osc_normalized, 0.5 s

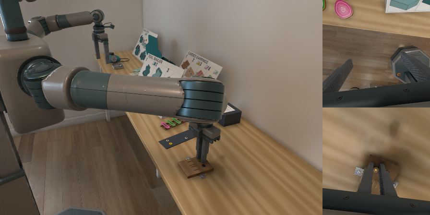R 548 -417 27, -1 0 -100, -3 -100 0, 16. L 539 459 255, 0 0 -100, 0 -100 0, 128. Base. Camera -47 -918 665, 54 70 -46, 79 -61 0

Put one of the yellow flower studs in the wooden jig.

[0.002, 0.001, 0.001, -0.009, -0.009, 0.000, 0.70, 0.000, 0.000, 0.000, 0.000, 0.000, 0.000, -1.00, 0.000, 0.000, 0.000]
